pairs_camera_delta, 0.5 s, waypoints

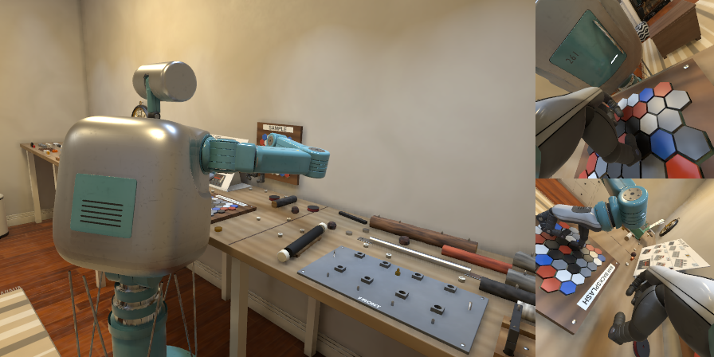R -60 17 1390, -8 96 25, -70 -23 67, 23, tips 16 21 106, 16 73 108, 6 43 74. L -288 111 1327, -2 98 18, 21 -17 96, 23, tips 16 -20 107, 16 -73 108, 7 -44 73. Base. Camera 446, 5 -97 -22

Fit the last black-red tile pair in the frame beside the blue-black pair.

R: position x=+0 y=+0 z=-1 thumb thumb_x=+0 thumb_y=+0 thumb_z=+0 index index_x=+0 index_y=+0 index_z=+0 middle middle_x=+0 middle_y=+0 middle_z=+0 | L: position x=-41 y=-89 z=+21 rotation rx=+1.3 ry=-27.0 rz=-4.7 grip=+1 thumb thumb_x=+0 thumb_y=+0 thumb_z=+0 index index_x=+0 index_y=+0 index_z=+0 middle middle_x=+0 middle_y=+0 middle_z=+1 | base forward=+0 left=+0 turn_left=+0.0
